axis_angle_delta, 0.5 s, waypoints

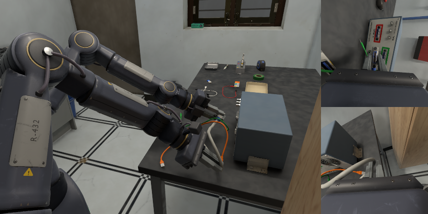R 539 -50 870, 61 -49 -63, -76 -58 -29, 8. L 696 129 896, 78 -42 -47, 37 -30 88, 17. Camera 196 -403 1320, 39 79 -47, 88 -46 -5

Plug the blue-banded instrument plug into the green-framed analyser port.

right position: 1.4 -1.5 0.0; rotation: 0.24 0.05 -0.97 1.9; gripper: 0.0
left position: 1.1 -1.4 0.5; rotation: -0.54 -0.79 0.29 20.7; gripper: 0.0
